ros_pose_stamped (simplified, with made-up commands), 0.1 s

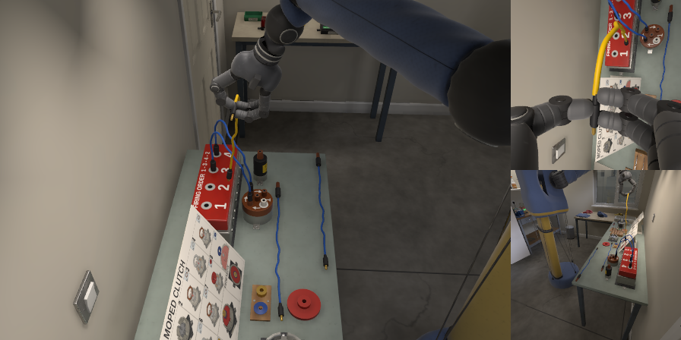R 425 -833 605, 10 -46 -88, -48 76 -44, 2, tips 0 -14 156, 15 10 160, -15 12 160. Base. Camera 1105 -270 1193, -60 -44 -66, -59 81 -1
pose: {position: {x: 0.4252, y: -0.8326, z: 0.6053}, orientation: {x: 0.252, y: -0.938, z: 0.240, w: 0.013}}
gripper: {position: 0.0024}
thumb: {thumb_x: 0.0000, thumb_y: -0.0139, thumb_z: 0.1559}
index: {index_x: 0.0152, index_y: 0.0097, index_z: 0.1598}
middle: {middle_x: -0.0152, middle_y: 0.0122, middle_z: 0.1596}
base: {forward: 0.0000, left: 0.0000, turn_left: 0.000}

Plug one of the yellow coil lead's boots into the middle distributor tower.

pose: {position: {x: 0.3787, y: -0.7965, z: 0.6005}, orientation: {x: 0.251, y: -0.944, z: 0.214, w: 0.023}}
gripper: {position: 0.0000}
thumb: {thumb_x: 0.0000, thumb_y: 0.0056, thumb_z: 0.1437}
index: {index_x: 0.0152, index_y: -0.0087, index_z: 0.1480}
middle: {middle_x: -0.0152, middle_y: -0.0069, middle_z: 0.1481}
base: {forward: 0.0000, left: 0.0001, turn_left: 0.000}
